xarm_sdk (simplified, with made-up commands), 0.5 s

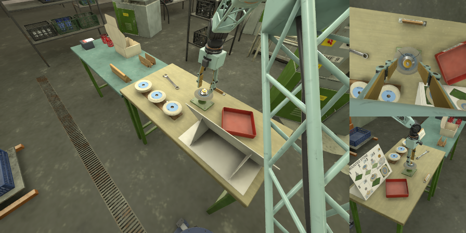R 686 646 142, 0 1 -100, -2 -100 -1, 78. Camera 34 264 725, 45 46 -77, 71 -70 0
arm.set_servo_cartesian([685.5, 646.3, 142.2, -179.7, 0.1, -1.1])
arm.set_gripper_position(376)

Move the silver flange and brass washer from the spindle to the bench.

arm.set_servo_cartesian([685.3, 646.6, 115.6, -180.0, -0.3, -1.1])
